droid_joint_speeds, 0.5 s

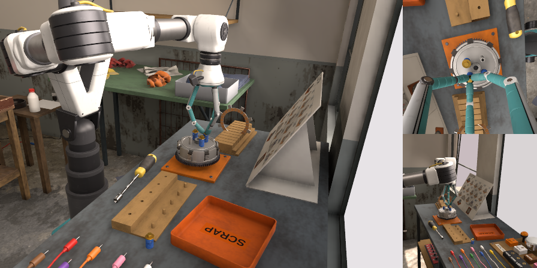R joints 110 26 -93 114 104 -88 -54, 506 7 114, 0 0 -100, -79 61 0, 7, tips 0 -9 198, 9 4 198, -9 5 198. Torso joints 291. Base. Camera 848 -803 482, -37 84 -40, 91 42 4

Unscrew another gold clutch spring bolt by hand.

[-0.11, 0.00, 0.13, 0.00, -0.05, -0.12, -2.23, 1.00, 0.000, 0.000, 0.000, 0.000, 0.000, 0.000, 0.000, 0.000, 0.000, -0.004, 0.000, 0.000, 0.000]
